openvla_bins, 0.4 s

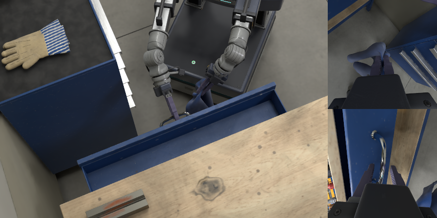R 44 29 2074, 34 92 20, -17 -15 97, 38. L 148 -70 2176, -47 56 68, -86 -46 -22, 7. Camera 2708, -6 -40 -91

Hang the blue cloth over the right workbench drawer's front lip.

122 114 126 118 132 127 130 128 128 128 128 128 128 18
